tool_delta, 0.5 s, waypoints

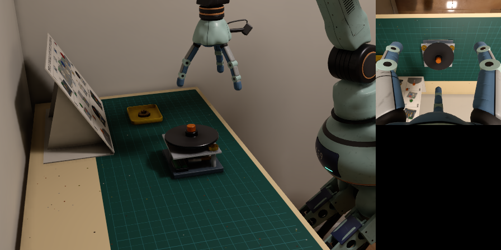R 50 390 1198, 0 100 1, -29 1 -96, 142, tips 0 -82 146, 71 41 146, -71 41 147. Base. Camera 621, -1 40 92, 100 3 0

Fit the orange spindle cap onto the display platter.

done
